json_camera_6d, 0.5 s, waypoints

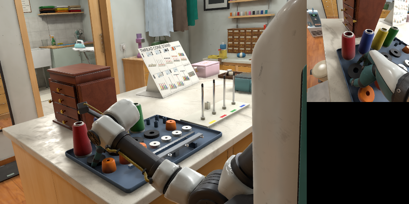R -173 170 847, -41 88 26, -1 -29 96, 38, tips 15 9 125, 15 79 126, 6 44 74, -10 41 66, -21 39 60. Base. Camera 416, -7 -95 -29
{"arm": {"position": [-0.173, 0.170, 0.847], "rotation": [-0.914, -0.385, -0.128, -0.012, -0.291, 0.957], "gripper": 0.038, "thumb": [0.015, 0.009, 0.125], "index": [0.015, 0.079, 0.126], "middle": [0.006, 0.044, 0.074], "ring": [-0.010, 0.041, 0.066], "little": [-0.021, 0.039, 0.060]}, "base": [0.000, 0.000, 0.000]}

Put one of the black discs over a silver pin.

{"arm": {"position": [-0.166, 0.141, 0.845], "rotation": [-0.916, -0.383, -0.119, -0.004, -0.289, 0.957], "gripper": 0.021, "thumb": [0.016, 0.025, 0.124], "index": [0.016, 0.063, 0.123], "middle": [0.006, 0.044, 0.069], "ring": [-0.010, 0.041, 0.062], "little": [-0.020, 0.040, 0.055]}, "base": [0.000, 0.000, 0.000]}
